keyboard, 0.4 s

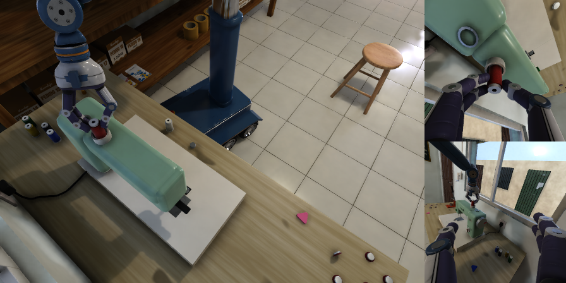R -471 352 838, 8 10 -99, -96 -27 -10, 126, tips 0 -75 146, 12 74 147, -12 74 147. L -257 484 360, 5 92 -39, 99 1 14, 19, tips 0 18 145, 12 -17 146, -12 -17 146. Camera 813, 3 84 54, 100 -3 0

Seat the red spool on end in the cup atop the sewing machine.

L> d1 f9 x1 thumb 0 13 4 index 0 -11 3 middle 0 -11 3
